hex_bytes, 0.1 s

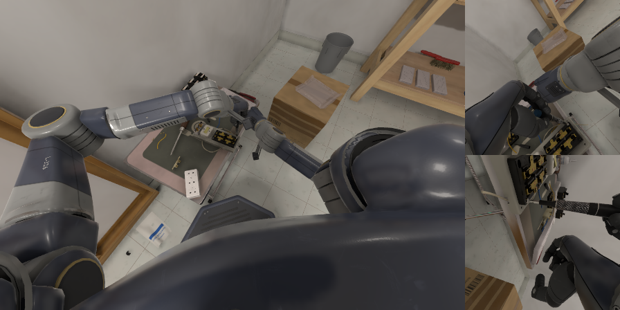R 114 561 457, 43 59 69, -85 0 53, 13, tips 18 27 106, 18 67 108, 7 44 74, -10 40 66, -21 39 59. L 20 474 369, -1 100 6, -60 4 -80, 5, tips 12 -37 124, 23 -53 125, 6 -59 126, -10 -43 56, -22 -42 51. Camera 1083, 0 90 44, 100 0 0

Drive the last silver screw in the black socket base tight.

800800800800800800DC88008008008008008008008008008008008008008008008007F88007E67E75C4FFF800800800800800800800800800800800800800800800
